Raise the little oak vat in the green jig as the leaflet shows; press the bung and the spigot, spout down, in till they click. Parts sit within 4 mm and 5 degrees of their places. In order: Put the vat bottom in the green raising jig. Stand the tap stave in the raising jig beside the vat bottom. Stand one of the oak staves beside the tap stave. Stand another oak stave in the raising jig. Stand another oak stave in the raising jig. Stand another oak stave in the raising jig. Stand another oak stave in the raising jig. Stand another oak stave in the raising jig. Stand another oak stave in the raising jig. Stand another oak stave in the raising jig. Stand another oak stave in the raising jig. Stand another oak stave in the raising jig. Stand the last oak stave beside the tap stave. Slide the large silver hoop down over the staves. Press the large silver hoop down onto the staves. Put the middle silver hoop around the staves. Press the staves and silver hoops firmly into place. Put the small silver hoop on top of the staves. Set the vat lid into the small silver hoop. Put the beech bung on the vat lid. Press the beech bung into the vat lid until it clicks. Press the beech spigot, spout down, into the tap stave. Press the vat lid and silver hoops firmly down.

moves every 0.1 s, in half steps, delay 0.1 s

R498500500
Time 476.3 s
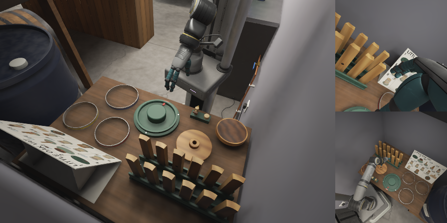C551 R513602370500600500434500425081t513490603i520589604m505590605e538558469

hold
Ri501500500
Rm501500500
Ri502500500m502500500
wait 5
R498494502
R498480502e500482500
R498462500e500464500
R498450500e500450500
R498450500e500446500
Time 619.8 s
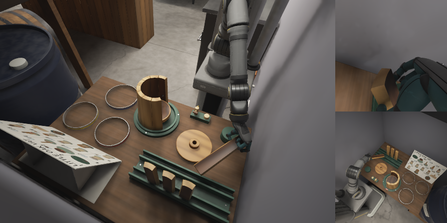C551 R566653333475596487546500411026t512509595i516556592m505538553e559556421

R436476470494500511500
R436478470494502511500
R440476470494500511500
R450466474494500509500
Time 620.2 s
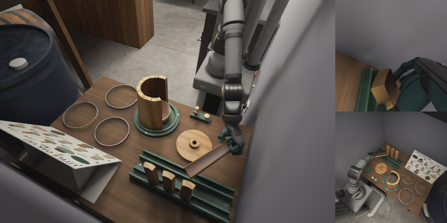C551 R557649329470594485546500411026t512509595i516556592m505538553e557557420

R463456478
R478446484497500504500
R486442486
R489446482500490502500
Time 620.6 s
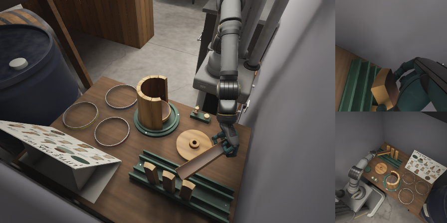C551 R550643324467593483546500411026t512509595i516556592m505538553e556557421

R488456476500478500500
R483470467500460500500t501513498
R480480458500444500500
R475488452500434500500
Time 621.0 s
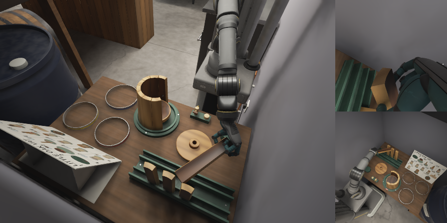C551 R548635321468593480555501416026t513509594i516556592m505538553e552558421

R474492449498432498500
R473496453498436498500t501510494i501491498
R478498460498444498500t501508494i500493501
R484500473500462498500t501500498i498503506m500499509
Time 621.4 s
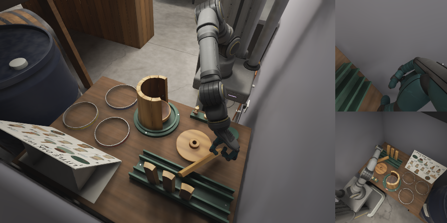C551 R545634312478593470582501442006t513522592i518542585m505538553e538570415

Rt501500501i498503505
Rt501501502
hold
Rt500504500m500500501
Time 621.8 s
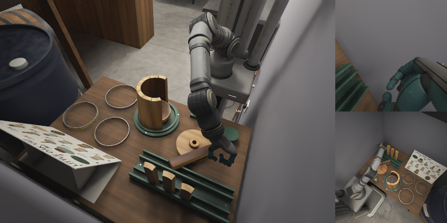C551 R543634309484593467590500457002t515525590i516543591m505536561e535577410

R499502506500504498500t500501500i499508500
R502516525507516493500t499494500i498514500
R506532550512530488500t499488500i498518500
R510552577519546481500t499484501i498519500
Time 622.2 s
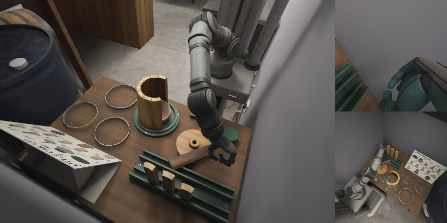C551 R543634310484593468589499454004t515527590i515549591m505536562e535576411

R513564597524558477500t499485504i498518505
R513572607526564474500t499487505
R513576609526566474500t499492503
R510578601526564474500
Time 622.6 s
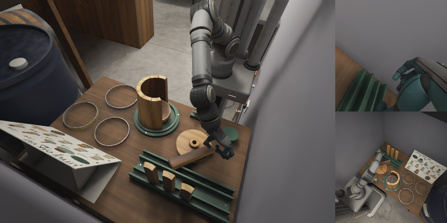C551 R545644325488598483571497430033t513509594i513571595m505536562e535568420

R510578589524556477500
R510576566517538484500
R509576548
R507578532
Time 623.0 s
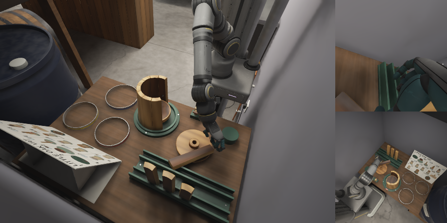C551 R548657340499600499544499410038t513505595i512573596m505536562e537564426

R508578524
R509574518
R508564515
R504542511
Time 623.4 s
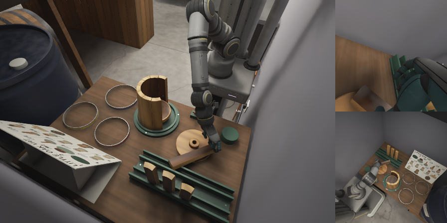C551 R549670345500600500542500409038t513505595i512573596m505536562e532569424

hold
hold
hold
R500502500
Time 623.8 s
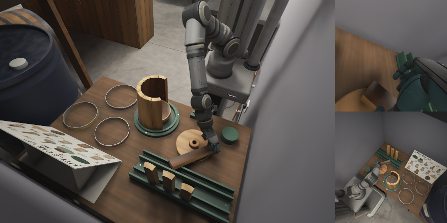C551 R550676346500600500542500409038t513505595i512573596m505536562e529573423

R500514500494500497500
R500530500491502494500
R500540502487502494500
R500542502485502494500
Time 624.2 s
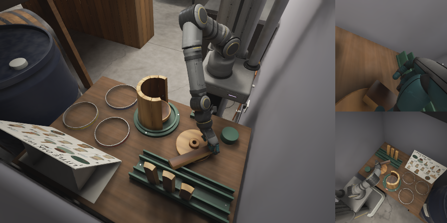C551 R550679346502600497542497409038t513505595i512573596m505536562e527575423

R500536500
R500528500492500497500
R500524500
R500520500
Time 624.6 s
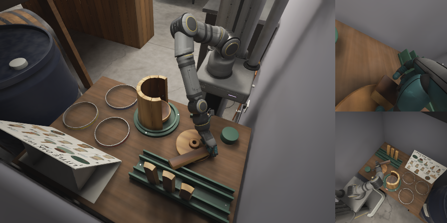C551 R550685346504600491541490409038t513505595i512573596m505536562e519584426

R500514500
hold
hold
Rt500502498i500498497
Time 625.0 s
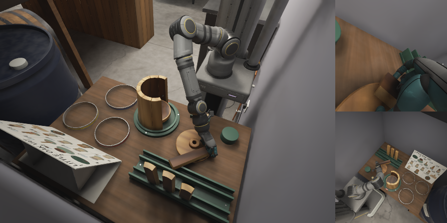C551 R550686346504599491541490409037t512505594i512573596m505537562e518587426

Rt500505496i500496495
Rt501505497i501496496
Rt501506498i501496498
Ri501496499
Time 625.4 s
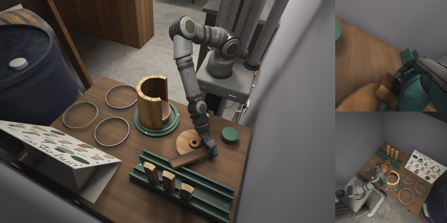C551 R550687346504599491541490409031t513510591i513569592m505537562e518587426

Rt500505500i500495500
Rt500505500i500495500
Ri500495500
Ri500501500
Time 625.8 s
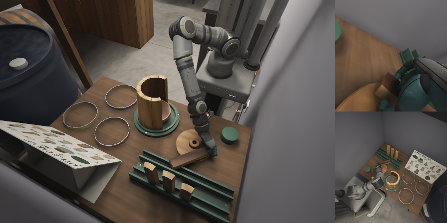C551 R550687346504599490541489409023t513516591i513565592m505536562e518587426

Rt500501499i500496499
Rt500506498i501491497m500500498
Rt501510497i502486495m500500497
Ri502488496
Rt501512497i502487496m500500497
R498500502
R496490499m500500497
R494478499
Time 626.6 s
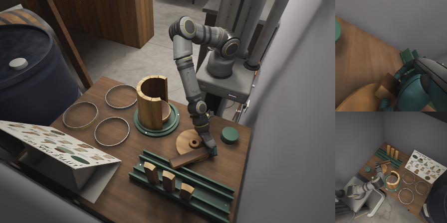C551 R550687346504599490541490410022t513516590i514563591m505537558e518587426

R494466497
R494462499m500500498
R494460497
R494462497
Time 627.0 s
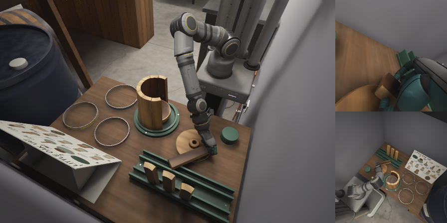C551 R549683346504599491541490409021t513516591i514563592m505537556e519584427

R494462497m500501498
R494462497
R494462499
R494462499
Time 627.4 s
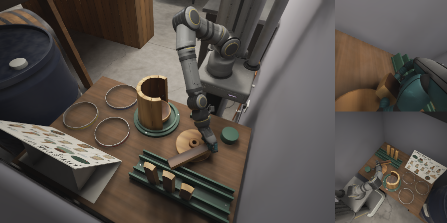C551 R549676346504599491541490409022t514516591i514563592m505538553e522579429

R494462497
R494464497
R494474497
hold
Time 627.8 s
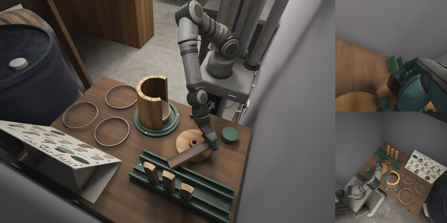C551 R548670345504599491541490409022t514516591i514563592m505538553e524575431

hold
R500498500
hold
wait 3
Re507494495
